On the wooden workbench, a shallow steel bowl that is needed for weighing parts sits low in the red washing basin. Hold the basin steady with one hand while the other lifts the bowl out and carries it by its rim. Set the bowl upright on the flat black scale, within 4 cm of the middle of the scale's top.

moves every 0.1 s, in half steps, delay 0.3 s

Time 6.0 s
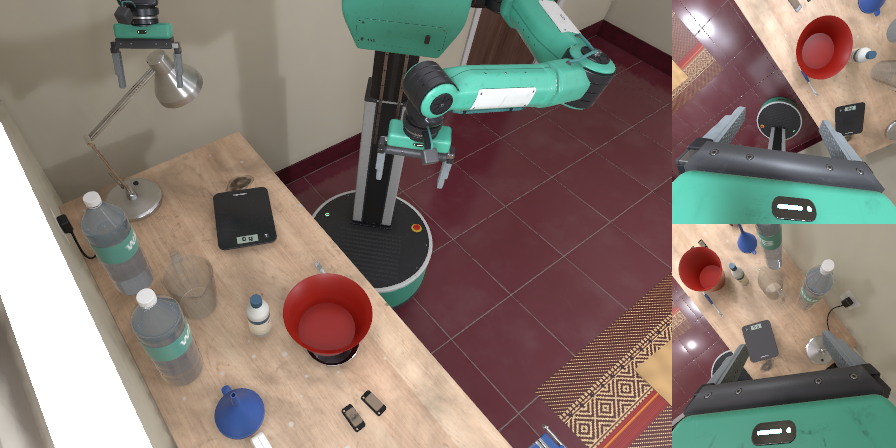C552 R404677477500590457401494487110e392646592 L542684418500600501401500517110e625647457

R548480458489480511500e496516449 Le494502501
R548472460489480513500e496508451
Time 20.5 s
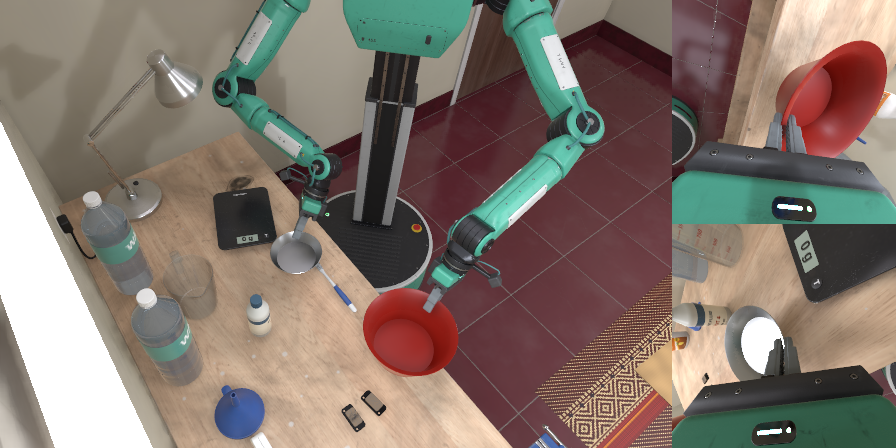C552 R479783458462581455497547588003e435727545 L564766391468588466440453436007e647694473

R432504588500520500500e456476566
R430502584500518500500e465478573
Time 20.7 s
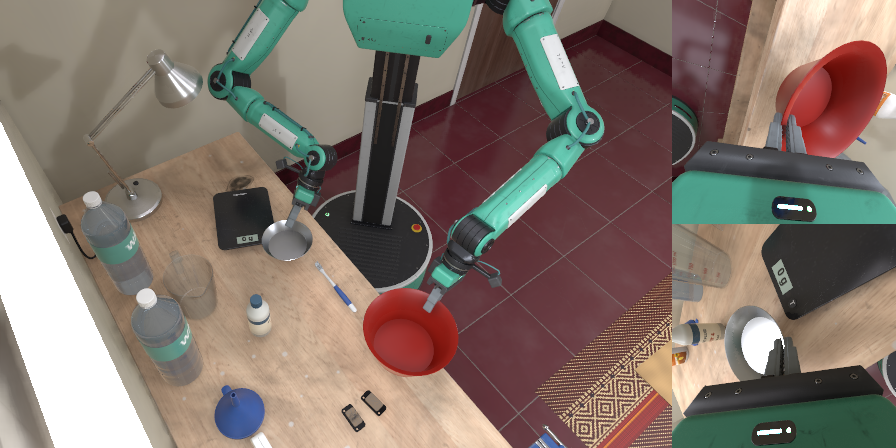C552 R473783468459581458504547588003e431727553 L564766391468588466440453436007e647694473

R426504582500518502500e474484584
R429506580500518502500e488490593
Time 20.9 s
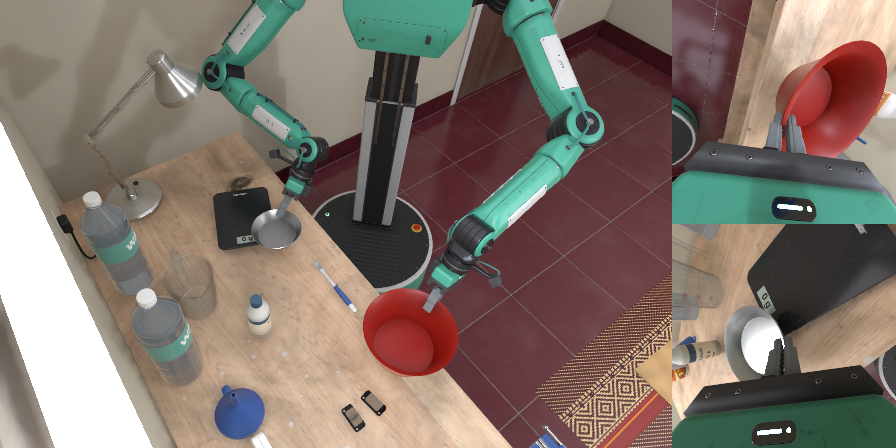C552 R466783477456581461510547588003e426725561 L564766391468588466440453436007e647694473

R433510576500518500500e501498597
R449520560500514500500e517508584
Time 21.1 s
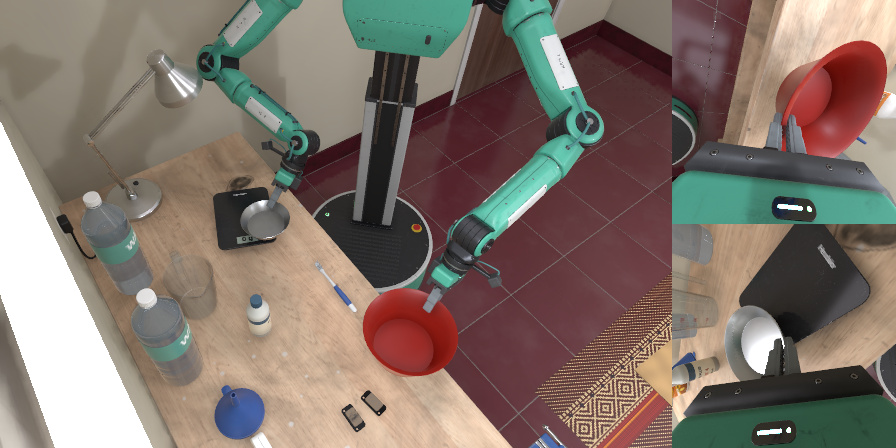C552 R458784486454581465516547587003e421722569 L564766391468588466440453436007e647694473

R469534533e524516550
R491534513
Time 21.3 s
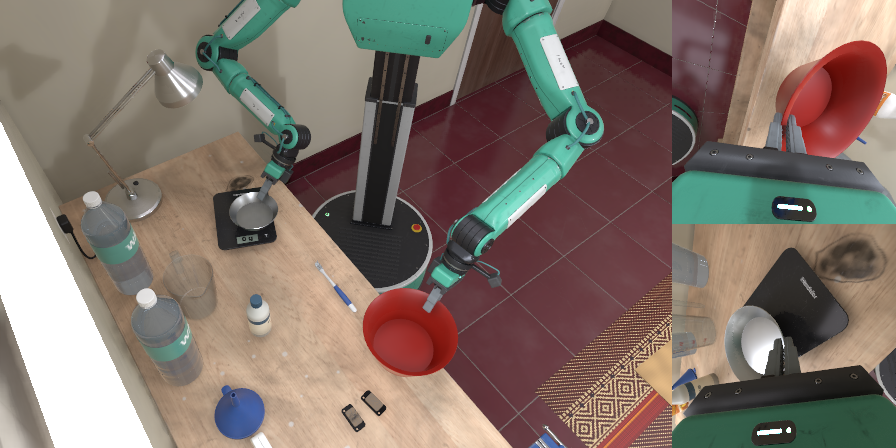C552 R451785494452581468522547586003e419721579 L564766391468588466440453436007e647694472

R500522502500500502500
R502510500
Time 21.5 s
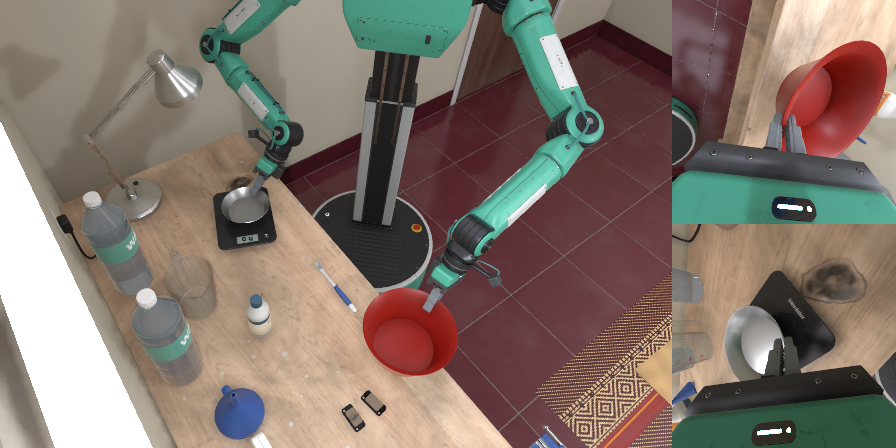C552 R445788499450582470526547585003e420721589 L564766391468588466440453436007e647694472

hold
hold
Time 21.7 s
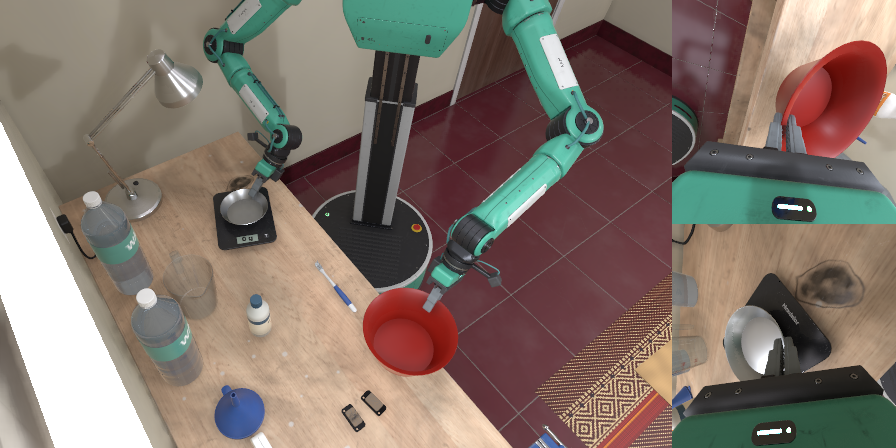C552 R445791500450581470525547585003e422722591 L564766391468588466440453436007e647694472

hold
hold
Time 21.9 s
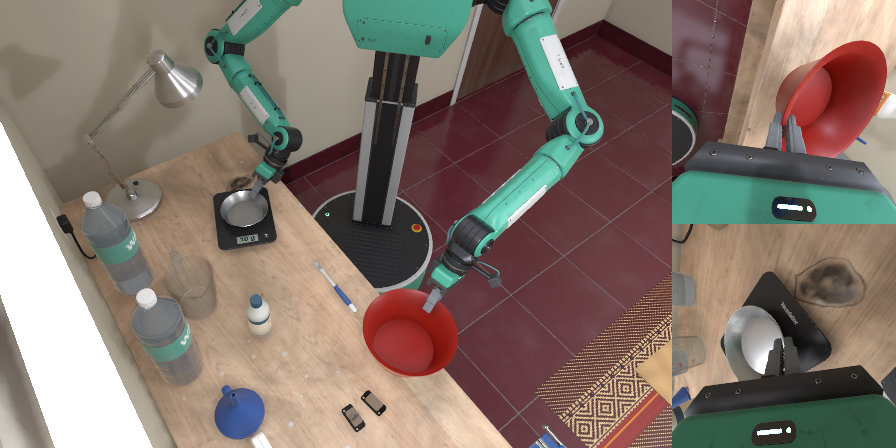C552 R445792500450581470525547585003e423723591 L564766391468588466440453436007e647694472

R502498500
hold
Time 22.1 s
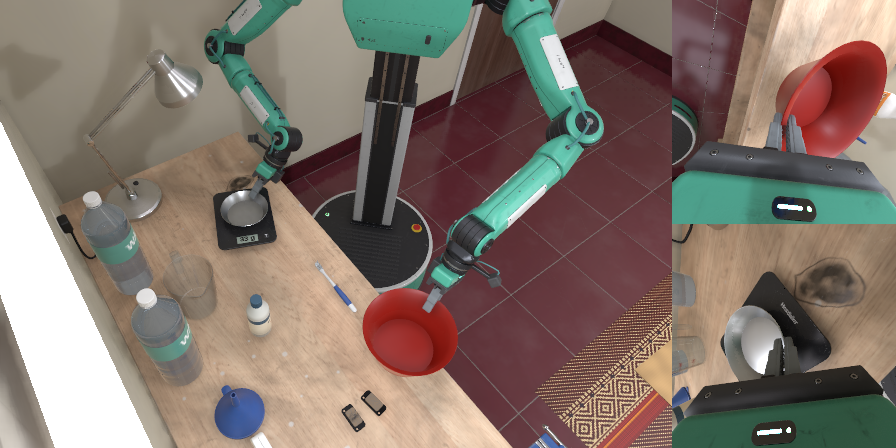C552 R445792500450581470525547585003e423723591 L564766391468588466440453436007e647694472

hold
hold
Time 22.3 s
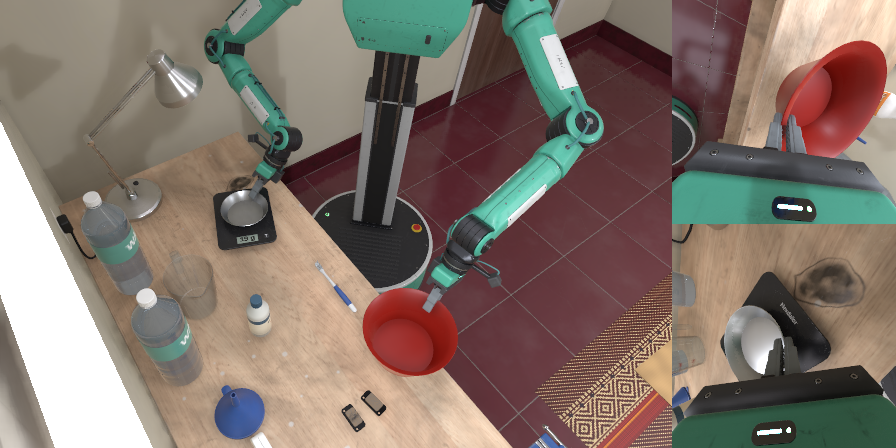C552 R445792500450581470525547585003e423723591 L564766391468588466440453436007e647694472

R502500502500500500513
hold
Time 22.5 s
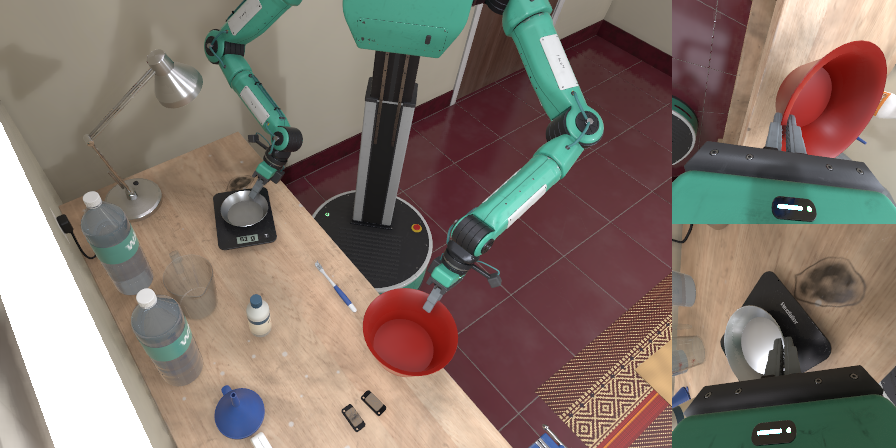C552 R445792500450581470525547585003e423723591 L564766391468588466440453436007e647694472

hold
hold
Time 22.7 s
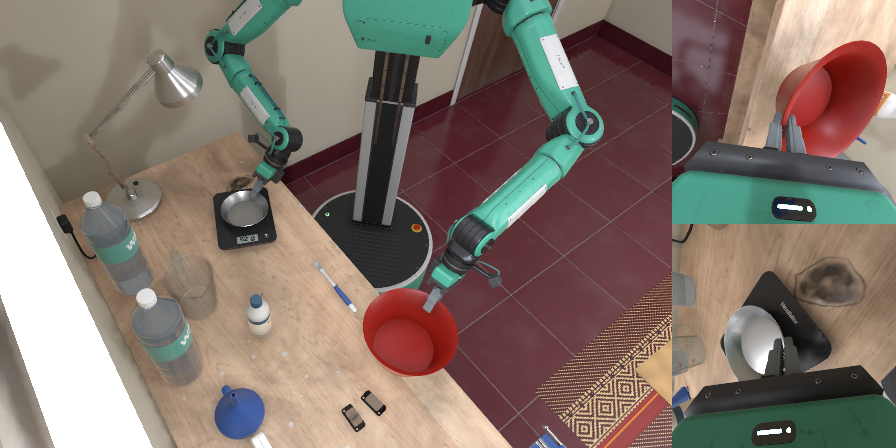C552 R445792500450581470525547585003e423723591 L564766391468588466440453436007e647694472

R508486505498500500508 L489500507500502500500
R519464512 L467504513500506500500
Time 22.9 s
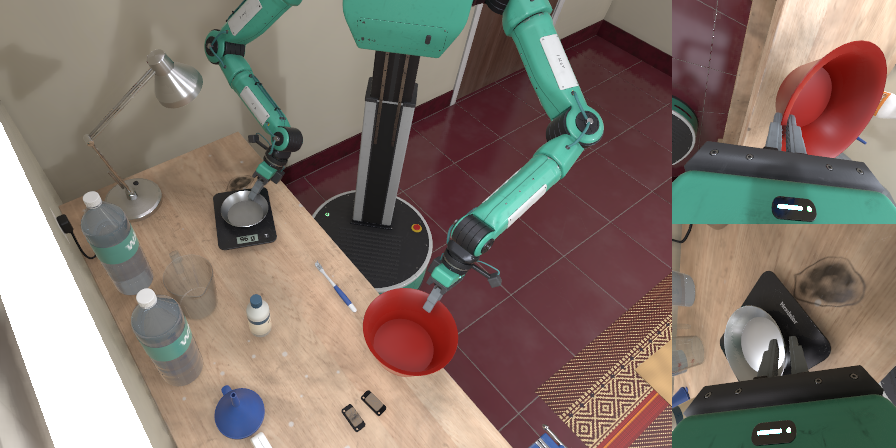C552 R445793500450581470525547585016e423723591 L564766391468588466440453436007e647694472

R523436514500500500509 L440510519498512502500
R515414511e482484494 L421516525498518502500
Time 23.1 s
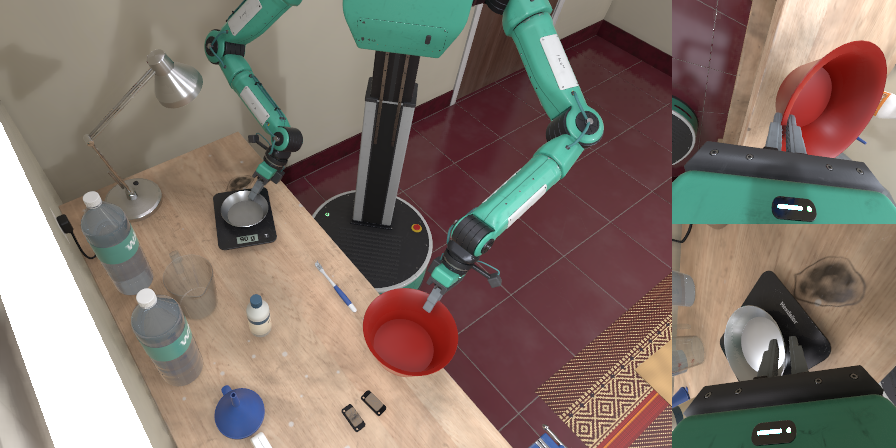C552 R445792500450581470525547585024e423723591 L564766391468588466440453436007e647694472

R505406507500500500507e477478490 L409520530500522500500
R502410504e479480488 L403520532500522500500
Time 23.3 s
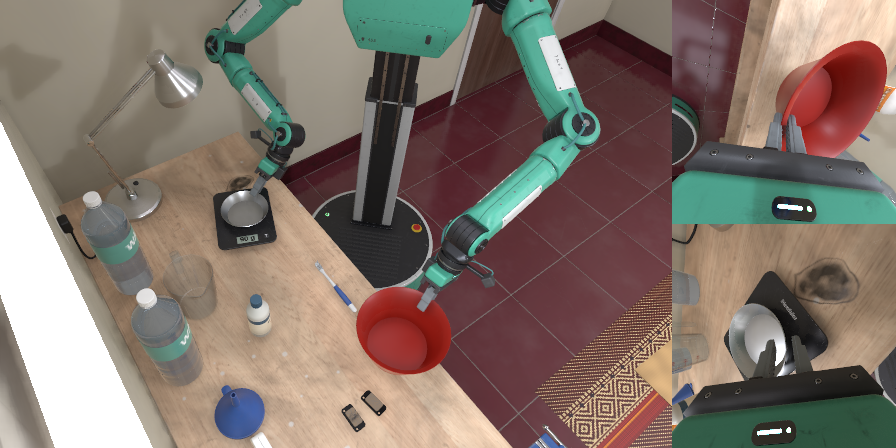C552 R448788501450581470525547584032e423723592 L559767392467588467438453437007e645695472

R500434502e487488489 L405518532498522500500
R502468502 L409518532498520498500
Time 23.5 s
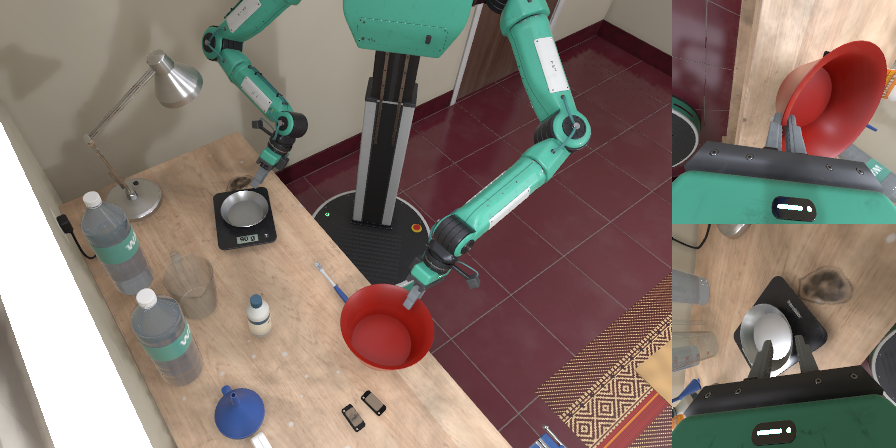C552 R449778502450581470525547585040e421721592 L550769395464588469433453442007e640696471

L421526529500518498500
L444536523500512500500
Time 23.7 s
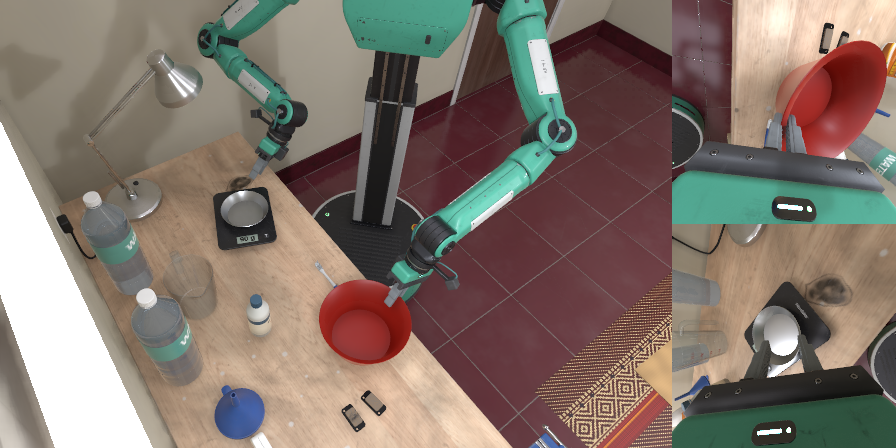C552 R449769502450581470525547584040e419719591 L540772398462588473429453448007e632698470

L471544515500508502500
L489540507
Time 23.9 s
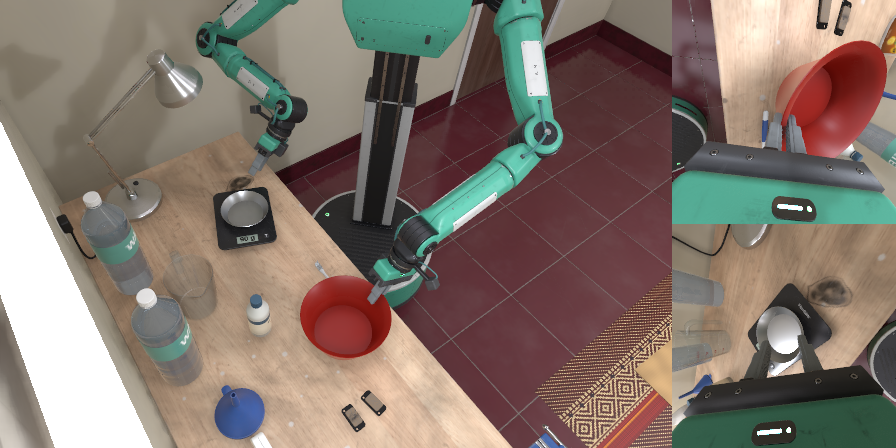C552 R449767502450581470525547585040e418718591 L530774401461589475424454453007e625699469

L500530502
L502518502
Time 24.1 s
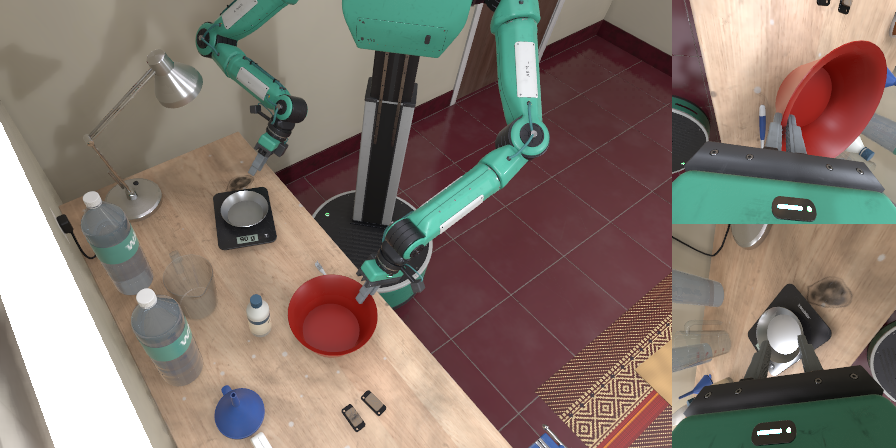C552 R449767502450581470525547585040e418718591 L524779403460589477423454456007e618701470

L502506502
L502500502
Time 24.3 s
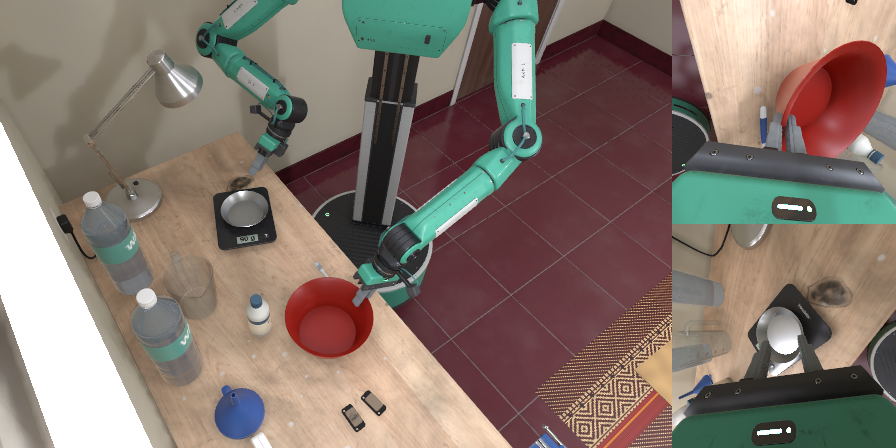C552 R449767502450581470525547585040e418718591 L524784403460589478422454457007e615703471

L504498502500500500523
hold
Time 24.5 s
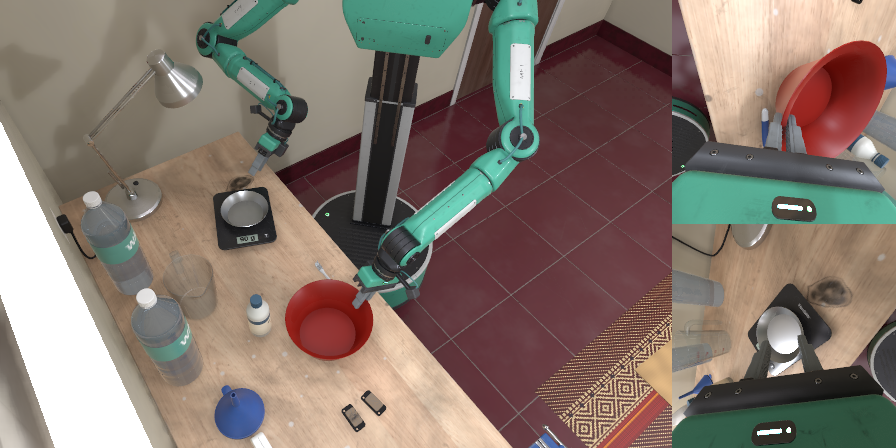C552 R449767502450581470525547585040e418718591 L524786403460589478422454457007e613704472

hold
L502498500
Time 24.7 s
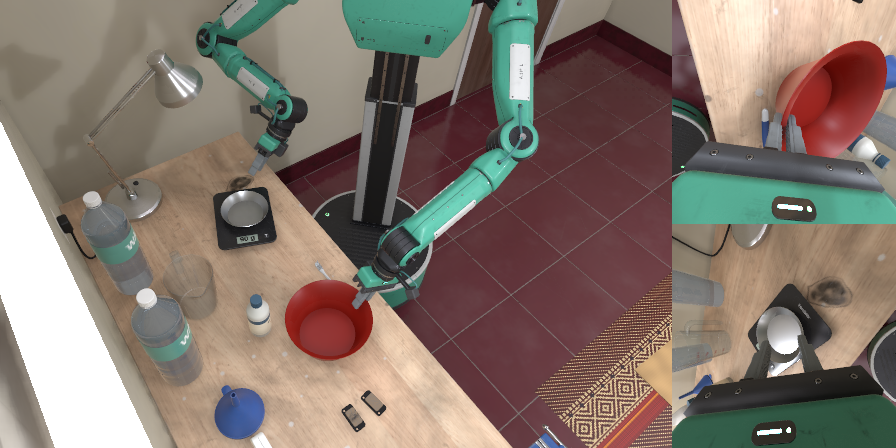C552 R449767502450581470525547584040e418718591 L523786403460589478422454457007e613704472

L508486505500500500507
L515468509
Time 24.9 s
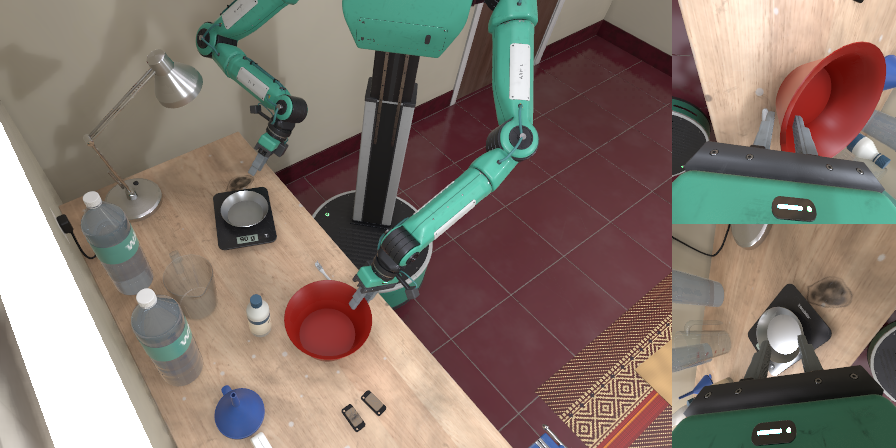C552 R449767502450581470525547585040e418718591 L524786403460589478422454457030e613704472

L525450514500500500507
L529442517
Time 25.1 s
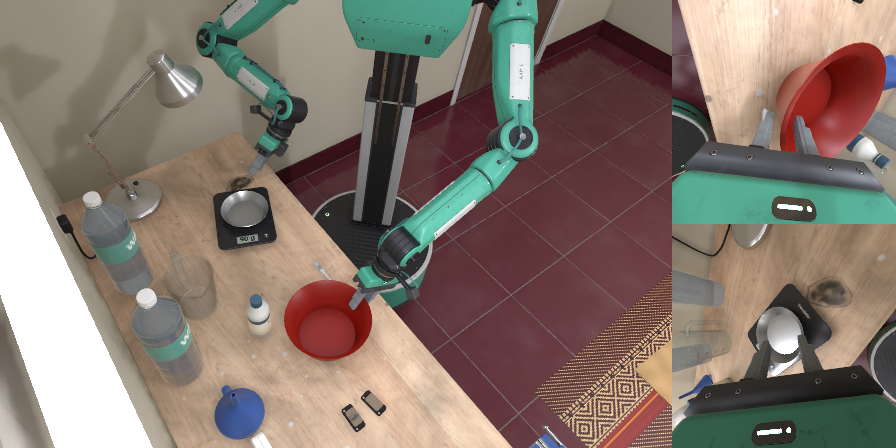C552 R449767502450581470525547585040e418718591 L523786403460589478422454457037e613704472

L529434517500500500504
L527422516
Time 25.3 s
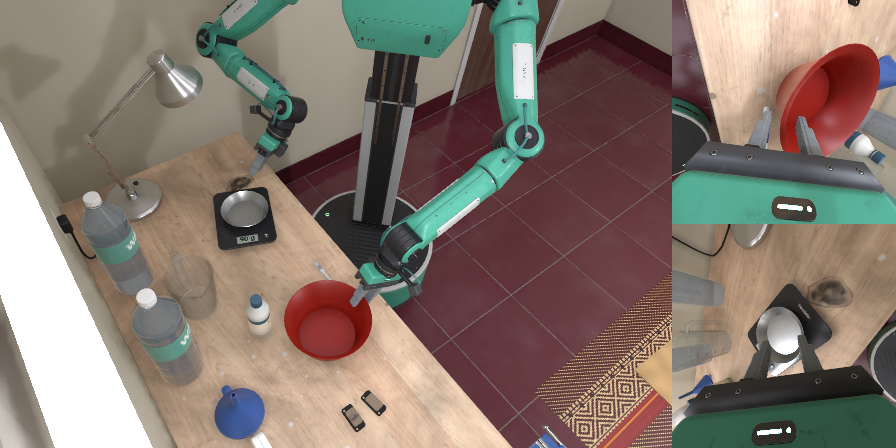C552 R449767502450581470525547585040e418718591 L525782404460589478422454457044e616703471

L523418514
L521426512
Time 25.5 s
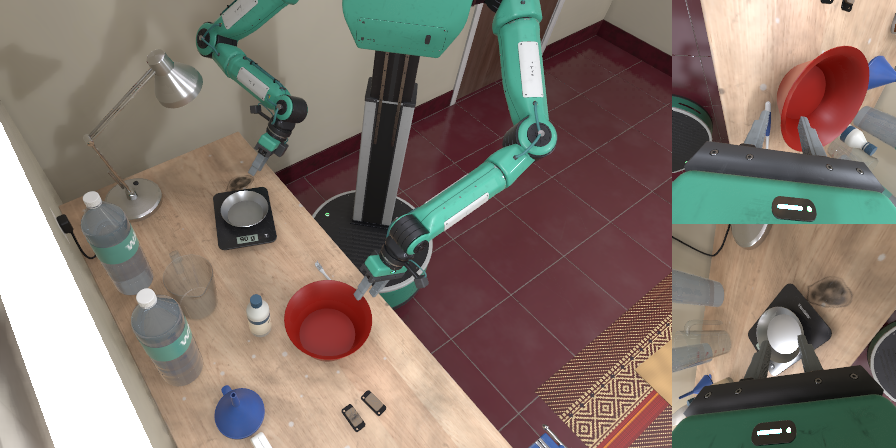C552 R449767502450581470525547584040e418718591 L528775406460589478422454457048e622701470

L515444509
L509472507
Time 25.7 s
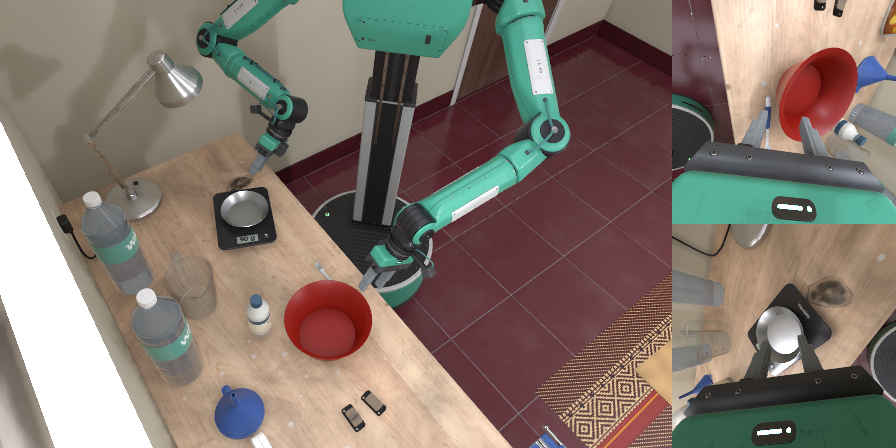C552 R449767502450581470525547584040e418718591 L531767407460589477422454457048e628697469

L504494504500500500503
hold
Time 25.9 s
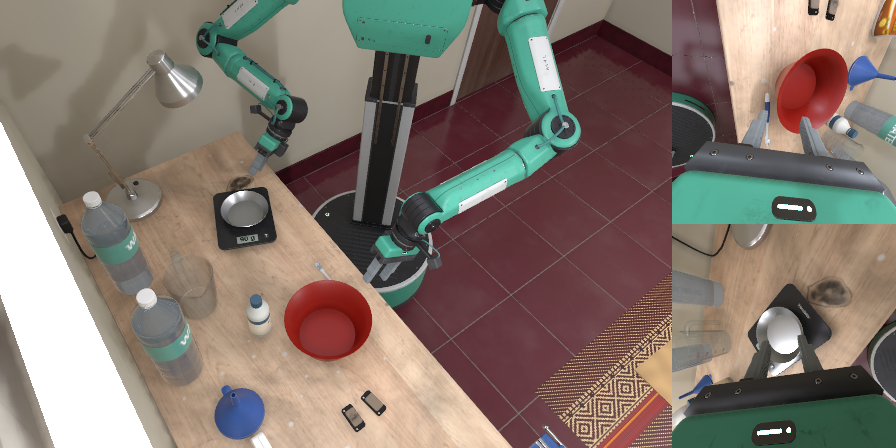C552 R449767502450581470525547585040e418718591 L533760408460589477422454457048e632694468

hold
hold
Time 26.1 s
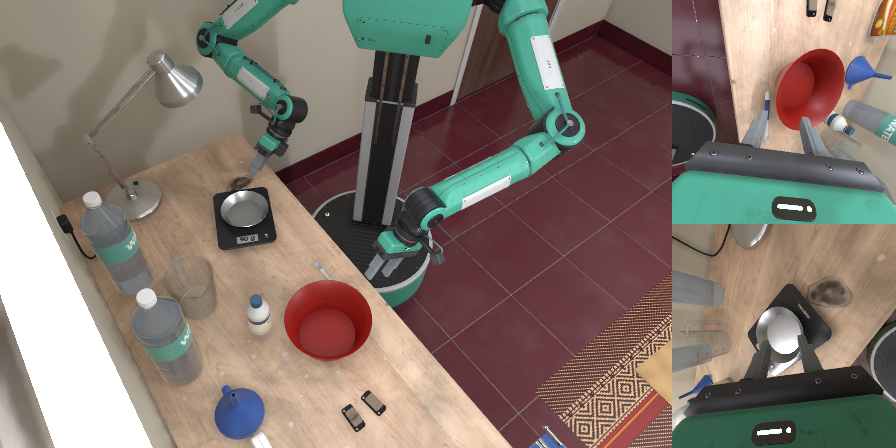C552 R449767502450581470525547585040e418718591 L533758408460589478422454457048e634693468

hold
hold
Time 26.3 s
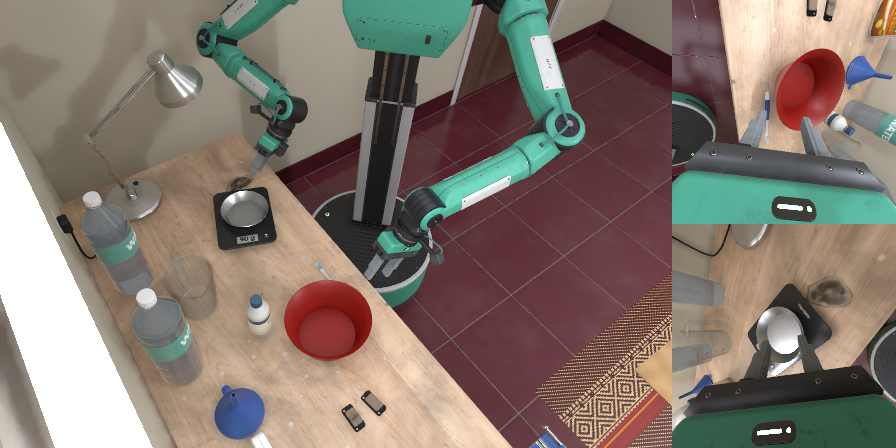C552 R449767502450581470525547585040e418718591 L533758408460589477422454457051e634693468

hold
L504498500
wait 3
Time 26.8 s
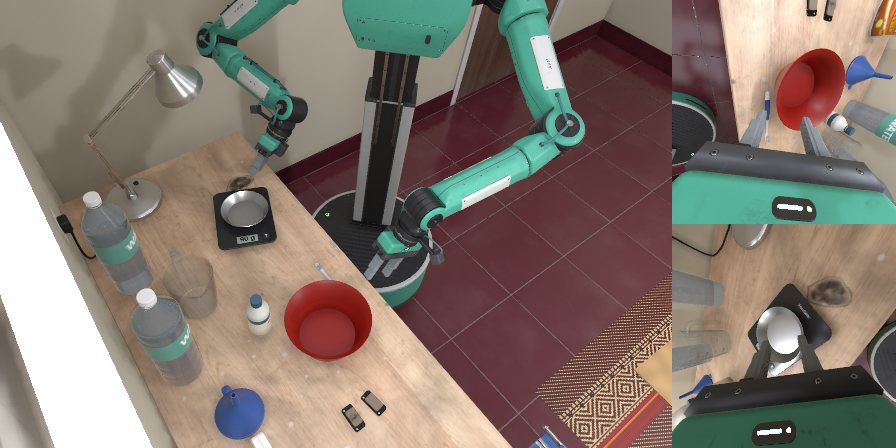C552 R449767502450581470525547585040e418718591 L533758408460589477422454457051e634693468

hold
hold
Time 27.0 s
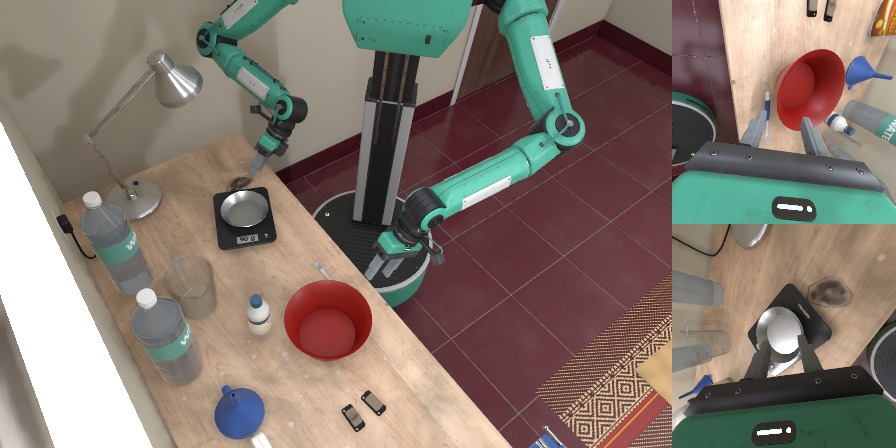C552 R449767502450581470525547585040e418718591 L533758408460589477422454457051e634693468

hold
hold
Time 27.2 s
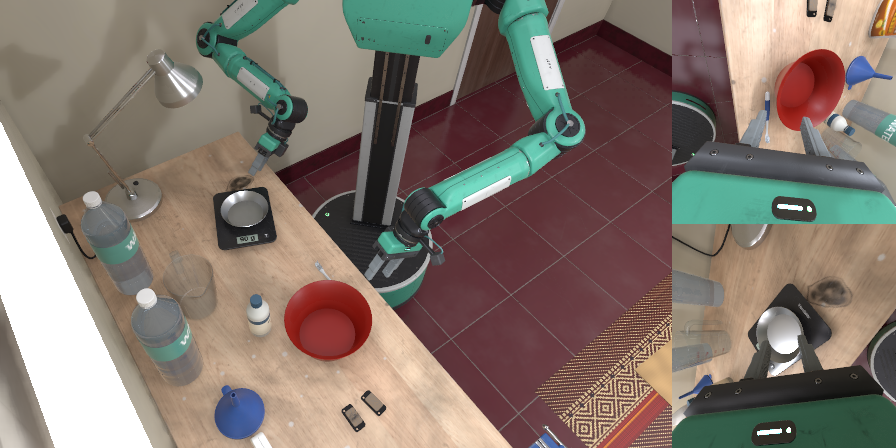C552 R449767502450581470525547585040e418718591 L533758408460589477422454457051e634693468

hold
hold
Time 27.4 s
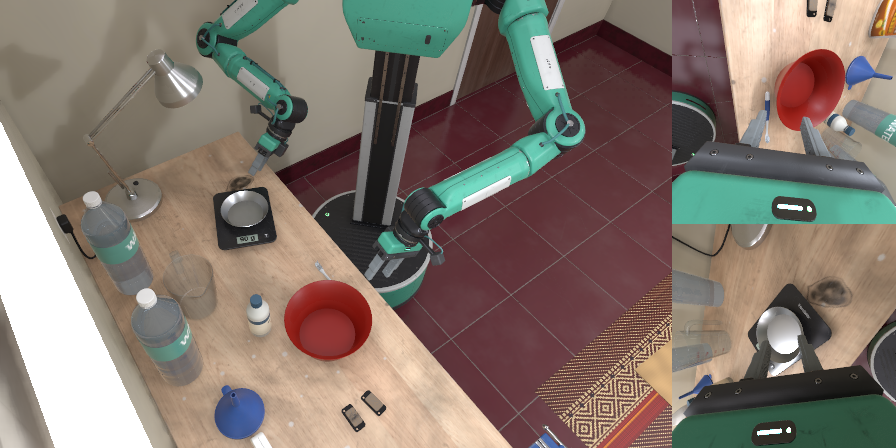C552 R449767502450581470525547585040e418718591 L533758408460589477422454457051e634693468

hold
hold
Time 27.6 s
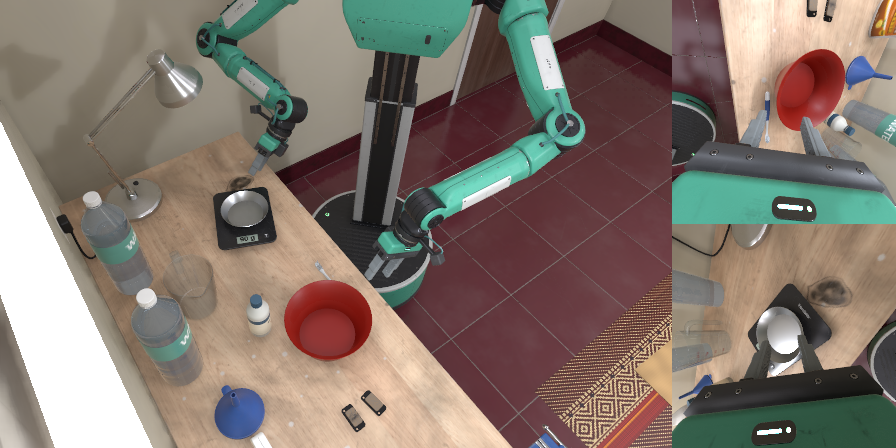C552 R449767502450581470525547585040e418718591 L533758408460589477422454457051e634693468

done
